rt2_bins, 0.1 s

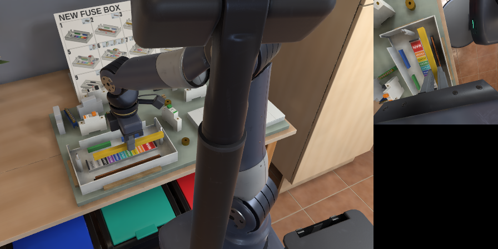R 348 188 117, 0 -1 -100, -100 -9 0, 11. Camera -290 292 806, 66 -28 -70, -36 -93 3

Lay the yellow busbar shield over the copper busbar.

0 127 129 119 128 128 128 254
